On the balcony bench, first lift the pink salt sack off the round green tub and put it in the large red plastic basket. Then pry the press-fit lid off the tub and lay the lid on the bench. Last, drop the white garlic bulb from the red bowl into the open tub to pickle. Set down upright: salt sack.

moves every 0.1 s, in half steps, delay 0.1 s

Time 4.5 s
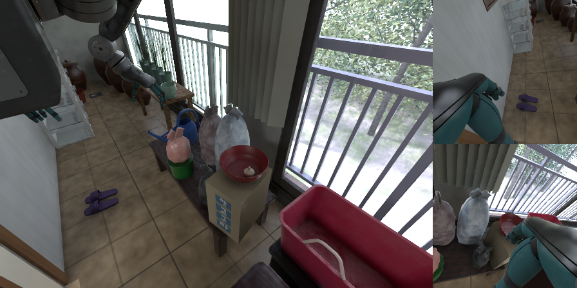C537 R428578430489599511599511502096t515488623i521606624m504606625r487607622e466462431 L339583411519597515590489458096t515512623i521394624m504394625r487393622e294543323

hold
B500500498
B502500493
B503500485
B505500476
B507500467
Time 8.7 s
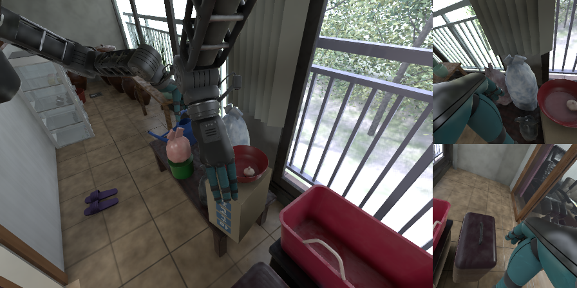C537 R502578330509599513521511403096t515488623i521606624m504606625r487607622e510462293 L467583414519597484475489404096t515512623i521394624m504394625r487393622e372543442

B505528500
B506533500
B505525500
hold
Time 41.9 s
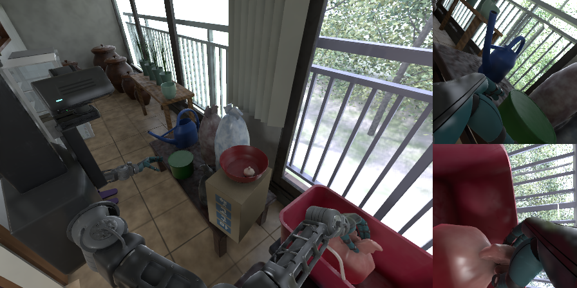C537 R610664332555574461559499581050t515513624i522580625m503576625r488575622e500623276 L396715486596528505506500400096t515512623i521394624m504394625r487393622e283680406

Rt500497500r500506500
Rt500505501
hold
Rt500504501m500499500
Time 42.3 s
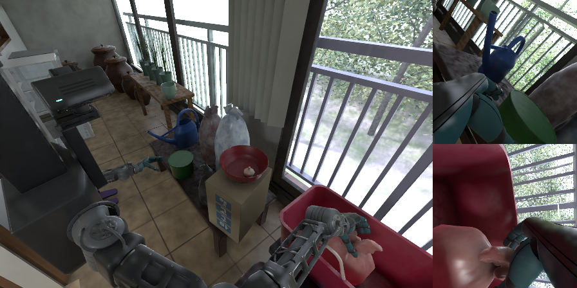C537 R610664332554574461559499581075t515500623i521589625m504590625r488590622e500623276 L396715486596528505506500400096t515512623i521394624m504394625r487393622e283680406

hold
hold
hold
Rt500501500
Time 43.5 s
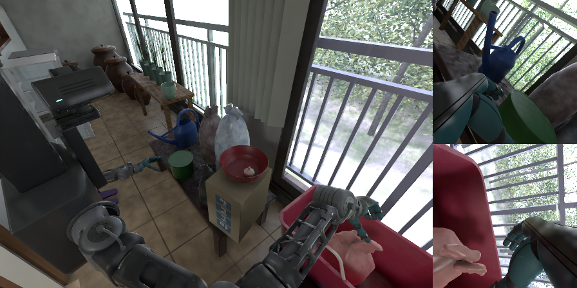C537 R610639332555574461559499581070t515504624i521589625m504589625r488590622e501619277 L396715486596528505506500400096t515512623i521394624m504394625r487393622e283680406

R444410520526500489500
R431432526533500488500
R423454529536500487500
R422464533538500487500
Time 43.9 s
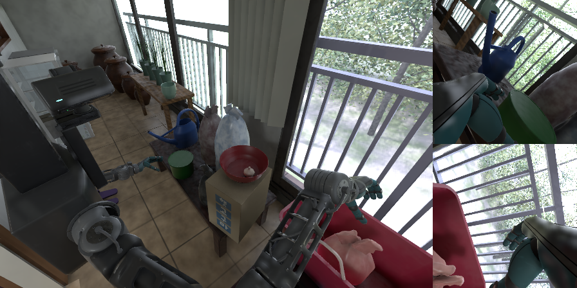C537 R600621337559576474558482579070t515504624i521589625m504589625r488590622e497617271 L396715486596528505505500400096t515512623i521394624m504394625r487393622e283680406

R422470533538500487500
R422472533539500488500
R421474535539500490500
R422476537540500493500
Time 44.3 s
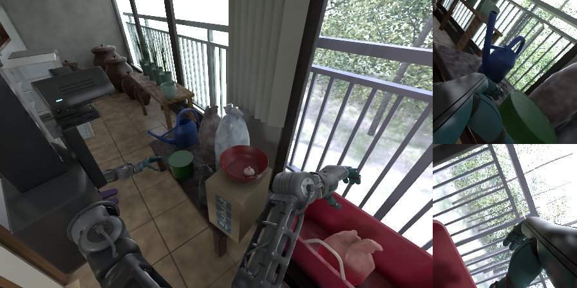C537 R585614344567574493556456571070t515504624i521589625m504589625r488590622e490617260 L396715486596528505505500400096t515512623i521394624m504394625r487393622e283680406

R422478542539502494500
R425482545539502499500
R426486549540504503500e496506494
R428488548541504506500e504506502
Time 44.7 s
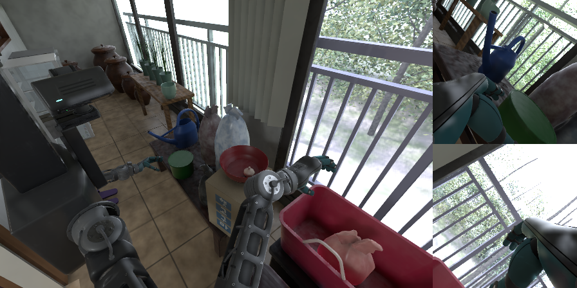C537 R570609353570570512554437555070t515504624i521589625m504589625r488590622e485616254 L396715486596528505505500400096t515512623i521394624m504394625r487393622e283680406

R429492553539504510500
R433494552539504512500
R437502554537504515500
R440502555536504517500
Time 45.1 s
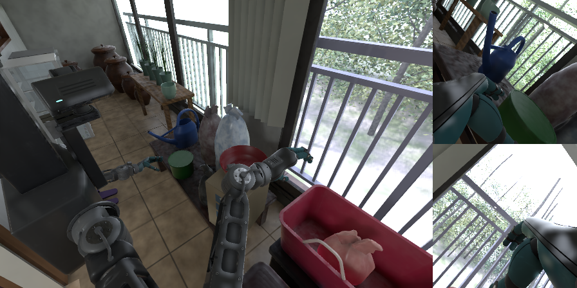C537 R555607364567568529559427535070t515504624i521589625m504589625r488590622e486617255 L396715486596528505506500400096t515512623i521394624m504394625r487393622e282680406

R440502555534504518500
R441504558534504518500
R441504558535504521500
R441504560535504521500
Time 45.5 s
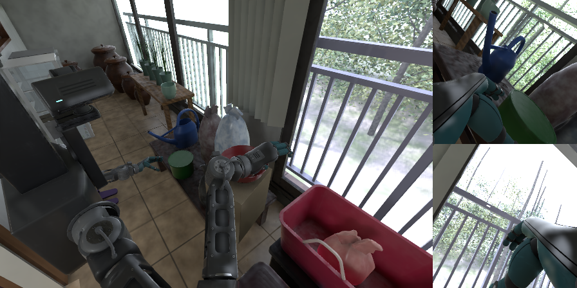C537 R543608375560567544569429515070t515504624i521589625m504589625r488590622e492617262 L396715486596528505506500400096t515512623i521394624m504394625r487393622e283680406

R435506564532502522500e535496558
R431508569531500524500e537492567
R424508570528498527500e537492574
R419514571525498528500e537498584
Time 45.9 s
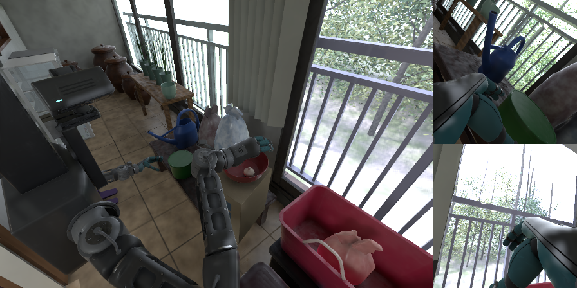C537 R530609389551563558579439498070t515504624i521589625m504589625r488590622e499617273 L396715486596528505506500400096t515512623i521394624m504394625r487393622e283680406

R415516569523496529500e532500585
R414518568520494530500e527498587
R411518563516490530500
R408520560514490529500
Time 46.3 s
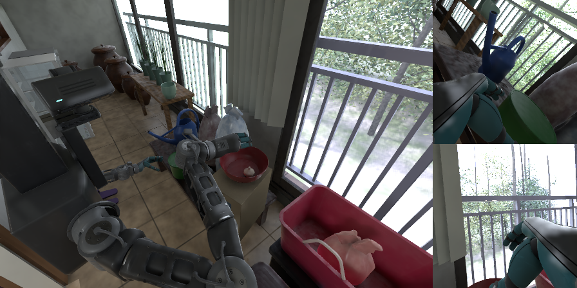C537 R513612403537561570590457491070t515504624i521589625m504589625r488590622e505616290 L396715486596528505506500400096t515512623i521394624m504394625r487393622e283680406

R405522556513488531500
R404524556511488531500e510508582
R404526554511488531500e504508580
R403526551512488529500e499508582
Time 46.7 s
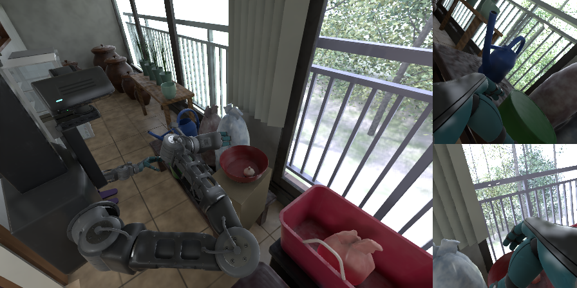C537 R493616415518560578597477495070t515504624i521589625m504589625r488590622e508618307 L396715486596528505506500400096t515512623i521394624m504394625r487393622e283680405

R404530549511488531500e496516578
R403528547511488531500e491520579
R401530546511488531500e487524579
R402530544511486531500
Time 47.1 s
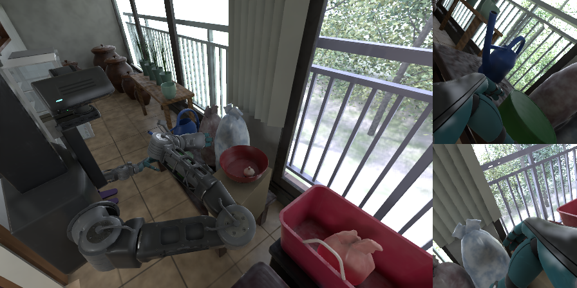C537 R473621425500556583600498501070t515504624i521589625m504589625r488590622e508620323 L396715486596528505506500400096t515512623i521394624m504394625r487393622e283680406

R404536545511486531500
R406544544511488531500e477544566
R407552542510488528500e476546559
R412562541511488526500e468576552
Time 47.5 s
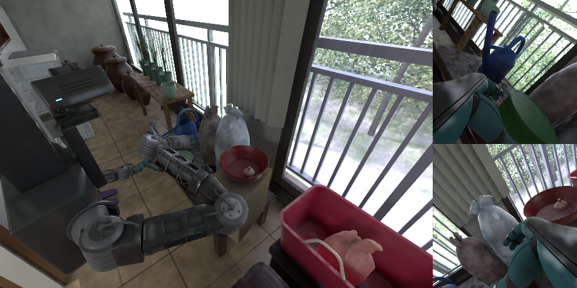C537 R453628435482547586598519510070t515504624i521589625m504589625r488590622e504628337 L396715486596528505506500400096t515512623i521394624m504394625r487393622e283680405

R419570538511488522500e455614542
R425580536509488521500e441640528
R431586532508490518500e433642509
R438594529508490516500e424638490
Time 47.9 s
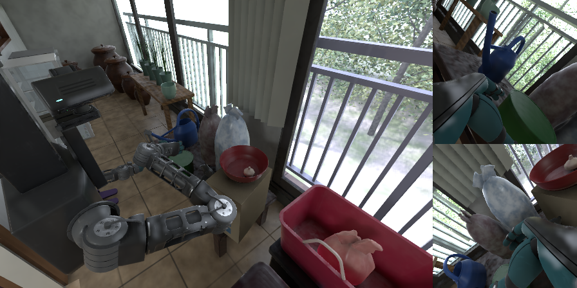C537 R436641443468537587592533520070t515504624i521589625m504589625r488590622e495647346 L396715486596528505506500400096t515512623i521394624m504394625r487393622e283680406

R446600525508492512500e421632472
R452602521507492509500e415622459
R457600521505492509500e410608450
R459598520505494509500e425582452
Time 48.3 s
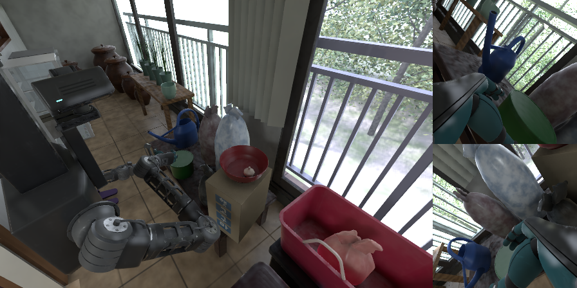C537 R424661448460530587588540527070t515504624i521589625m504589625r488590622e479674342 L396715486596528505506500400096t515512623i521394624m504394625r487393622e283680406

R463588517506494507500e437560459
R470578516504496506500e447546465
R476562512502496505500
R479548509503496503500e469522481
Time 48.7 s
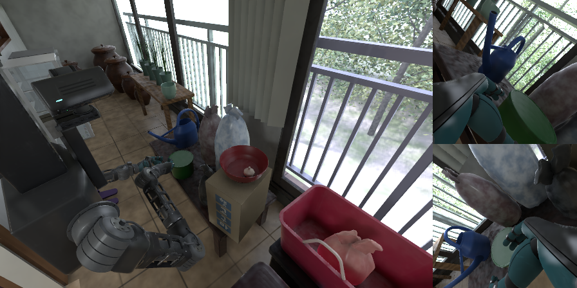C537 R416679451455525586584543532070t515504624i521589625m504589625r488590622e465688334 L396715486596528505506500400096t515512623i521394624m504394625r487393622e283680406

R487530505e477516486
R497514503
hold
hold
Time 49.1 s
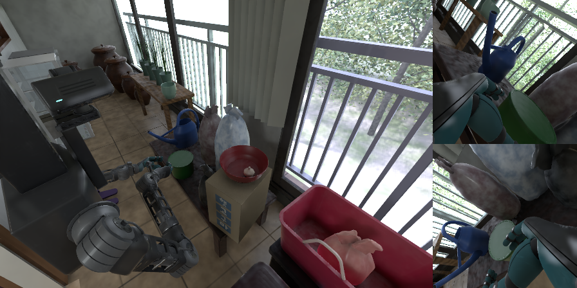C537 R413686453453523585583544534070t515504624i521589625m504589625r488590622e461691331 L396715486596528505506500400096t515512623i521394624m504394625r487393622e283680406

hold
hold
hold
R497502501
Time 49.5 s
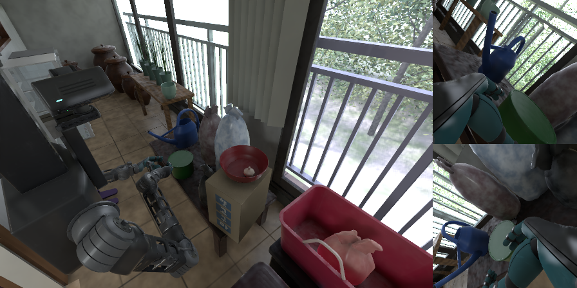C537 R413686453453524585583544534070t515504624i521589625m504589625r488590622e461691331 L396715486596528505506500400096t515512623i521394624m504394625r487393622e283680406

R496502500
hold
hold
hold
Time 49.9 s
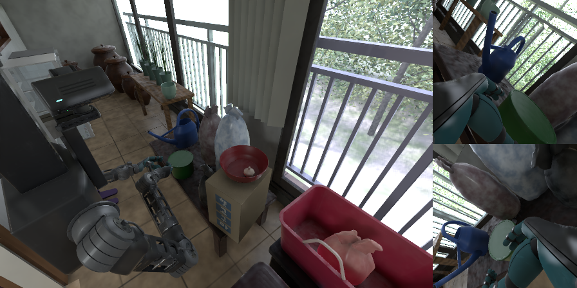C537 R413686453453524585583544534070t515504624i521589625m504589625r488590622e460691331 L396715486596528505506500400096t515512623i521394624m504394625r487393622e283680406

Ri500501500
Rt513507501i501508499m500503501
Rt542529496i502523494m500514500r499509499
Rt556555480i504538485m500536497r498520497
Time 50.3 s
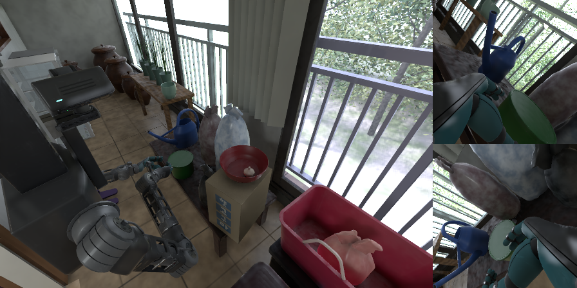C537 R413686453453524585583544534070t517505625i521591625m504590625r488590622e460691331 L396715486596528505506500400096t515512623i521394624m504394625r487393622e283680406

Rt542573461i504538480m500554483r496541487
Rt501576453i503528482m500545481r496544479
Rt485551465i502514489m500527481r497532480
Rt482525484i501509491m500510489
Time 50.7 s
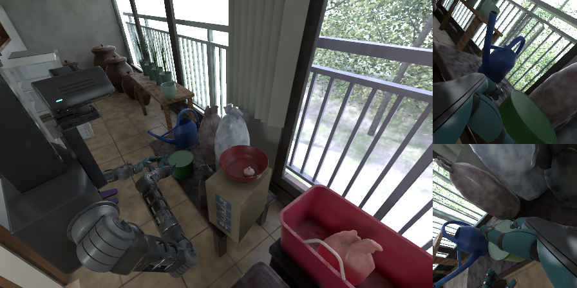C537 R413686453453524585583544534044t575579590i525634606m504642613r484629611e460691331 L396715486596528505506500400096t515512623i521394624m504394625r487393622e283680406

Rt492506498i501506494r499505494
Rt496501501m500503497
Rt498501500 Lt500503499i500496498m500499499
Lt499510495i500488494m500492496r500496498
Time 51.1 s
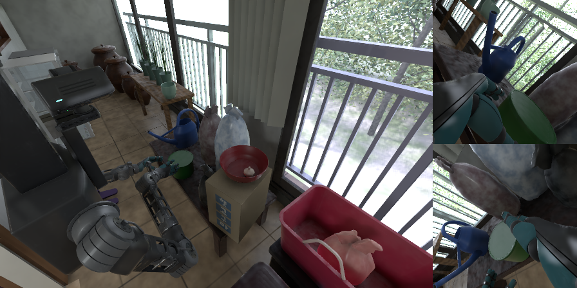C537 R413686453453524585583544534030t557603575i527644597m504653602r483644598e460691331 L396715486596528505506500400096t515512623i521394624m504394625r487393622e283680406

Lt499517490i500481487m500484490r500492495
Lt502520486i500479485m500483488r500483488
Rt501500500 Lt500515488i500486488m500484487r500481486
Lt501509492i500492492
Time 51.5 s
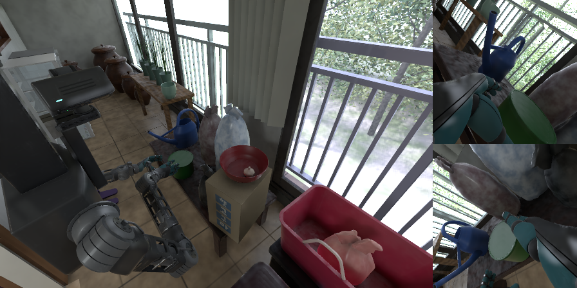C537 R413686453453524585583544534030t556604575i527644597m504654602r482645597e460691331 L396715486596528505506500400096t515528614i521378615m504380617r487385617e283680406

Lt497503496m500494495r500492493
hold
Rt498501500 Lt500500499
Lr500499500e503504493
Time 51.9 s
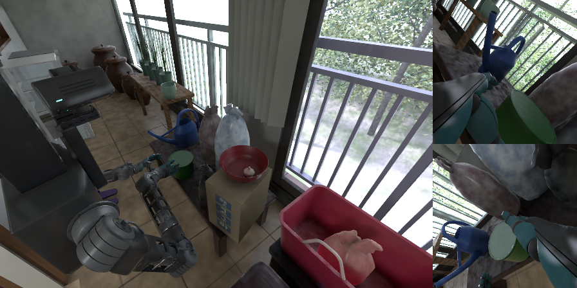C537 R413686453453524585583544534030t557603574i527644597m504654602r482645597e460691331 L396715486596528505506500400096t514536606i521371607m504370608r487370605e283680406

Lr500499500e508508486
Rt501500500
Le508508486
hold
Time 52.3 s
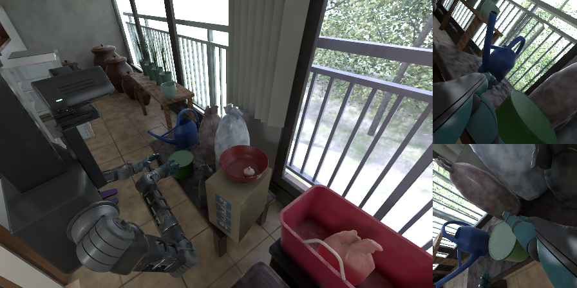C537 R413686453453524585583544534030t556604574i527644597m504654602r482645597e460691331 L396715486596528505506500400096t515536606i521370607m504370608r487369604e284681404

Rt499500500 Le508510486
Rt498501500
Le507506488
Rt499500500
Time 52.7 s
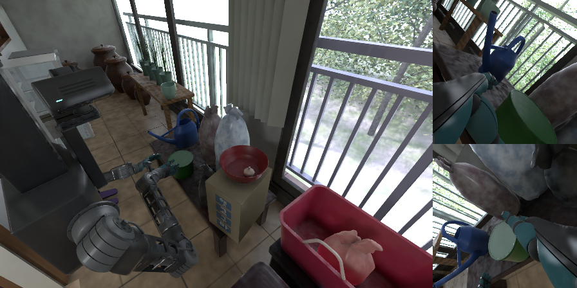C537 R413686453453524585583544534031t558603574i527644597m504654602r482645597e460691331 L396715486596528505506500400096t515536606i521370607m504370608r487369604e285683402

hold
R500502500 Le506506492
Rt500501500
Le507508488
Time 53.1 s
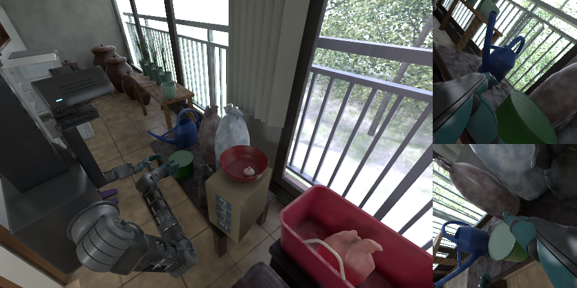C537 R413686453453524585583544534030t556603574i527644597m504654602r482645597e460691331 L396715486596528505506500400096t515536606i521370607m504370608r487369604e286683400

hold
Le508506490
Rt500499500
Rt500499500 L500500500e509508489
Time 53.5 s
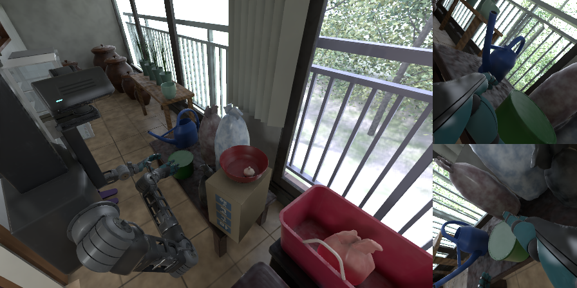C537 R413686453453524585583544534029t556604574i527644597m504654602r482645597e460691331 L396715486596528505505500400096t515536606i521370607m504370608r487369604e287684399

Rt500500501 Le510508487
Le513510484
Le516510483
Le520512478
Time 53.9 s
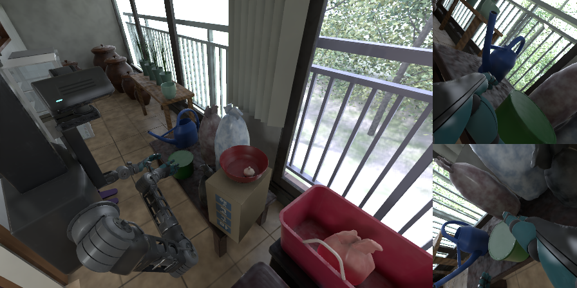C537 R413686453453524585583544534030t556604575i527644597m504654602r482645597e460691331 L396715486596528505506499400096t515536606i521370607m504370608r487369604e289686396

R501504503 L504502502501498498500e526516474
R507522514 L515508506503492493500e531520482
R513542527 L529516510503486486500
R517558542 L541522515505480478500
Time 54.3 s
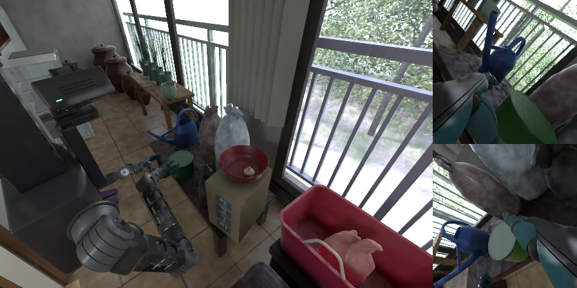C537 R413688454453524585583544534030t555604575i527644597m504654602r482645597e460691331 L397716487596526507508500400096t515536606i521370607m504370608r487369604e294689392

R521570550e490500513 L548526520504476474500
R524578553499502502500e490498520 L552530521504474474500e550524536
R525578554e486498524 L556528521504476476500e565528531
R524574553e482498527 L563524520503482482500
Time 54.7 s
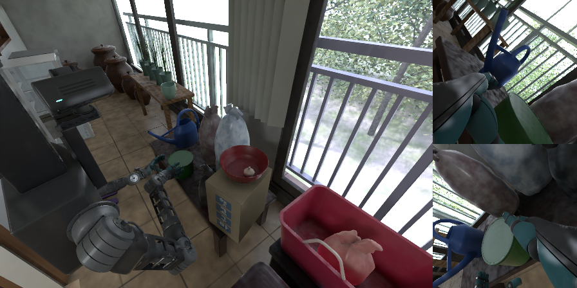C537 R417701463453523585583545533030t555604575i527644597m504654602r482645597e458691334 L406720491597509523523501403096t515536606i521370607m504370608r487369604e302693397

R523566550e481496531 L565518520502490490500
R519550549e482494534 L559512520502496496500
R515538547e484492534 L545510516
R513528542e486492533 L525506508
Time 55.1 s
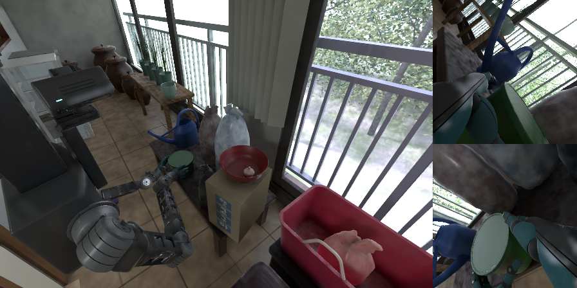C537 R421715473453523585583545533030t555604575i527644597m504654602r482645597e455690340 L418723495595500531531500405096t515536606i521370607m504370608r487369604e315698402

R510518532e489492528
R502508520e492494520 L503500497499498502500
R495504511e493496512 L506500496
R492500508i500501499e492498508 L510500496500496500500
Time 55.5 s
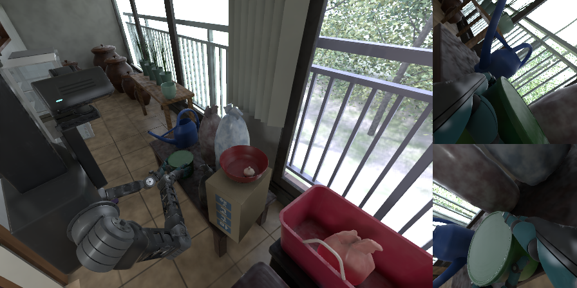C537 R423719480453523585583545533030t555604575i527644597m504654602r482645597e452689346 L422724496595500531531500405096t515536606i521370607m504370608r487369604e319699403

R491500507i500501499e492498508 L510500496
R490500509m501500499e492498508 L510500496500498500500i500501501
R490500509i500499501m501499501e494498508 L513500495500498500500
R490498509502498501500r500499501e494498508 L516500493t500500501m500502502
